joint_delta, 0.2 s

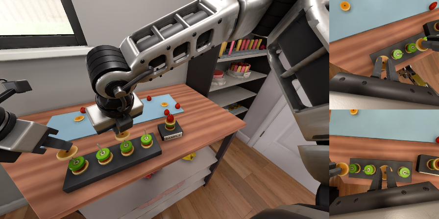R joints 128 16 -110 117 -85 62 80, 390 13 144, 40 14 -91, 34 -94 1, 13. L joints 132 58 -118 133 -84 63 42, 380 156 145, 36 -23 -91, -53 -85 1, 13. Torso joints 320. Base. Camera 122 -31 388, 75 -28 -59, -35 -94 0

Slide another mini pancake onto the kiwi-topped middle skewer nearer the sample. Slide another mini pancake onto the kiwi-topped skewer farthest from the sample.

R500500499500499499501497 L499500500500499500501499
